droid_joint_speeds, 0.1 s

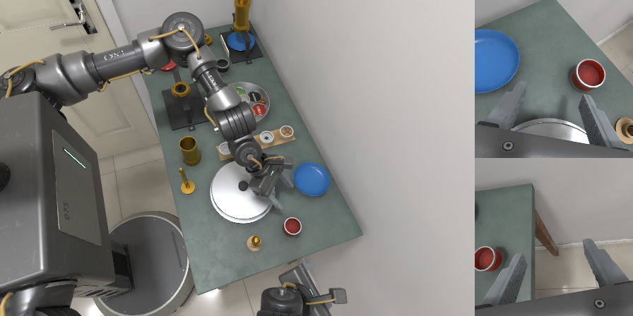R joints 92 59 -85 123 -72 -28 -38, 572 -339 997, 64 7 -77, 10 -99 0, 70. L joints 98 5 -108 92 -39 -18 -55, 600 -97 947, 44 -49 -75, -75 -66 0, 65. Torso joints 706. Base. Camera 368 -295 1697, 17 42 -89, 94 -34 2

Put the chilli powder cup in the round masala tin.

[0.00, -0.01, 0.00, 0.00, -0.01, 0.00, 0.01, 0.36, -0.12, -0.49, 0.05, -0.56, 0.00, 0.12, -0.06, 0.37, 0.000, 0.000, 0.000, 0.00]
